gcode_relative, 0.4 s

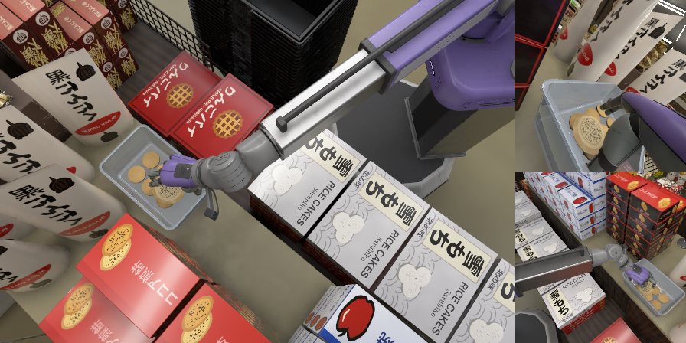R 814 337 49, 20 -6 -98, 94 -28 21, 93, tips 15 -10 122, 24 103 119, 6 105 123, -9 31 78, -18 32 70. Camera 635 603 960, -3 -30 -95, -100 9 0

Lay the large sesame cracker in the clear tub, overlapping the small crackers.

G91 G1 X5.8 Y-2.2 Z42.6 A-0.1 B-0.9 C0.0 S93.1
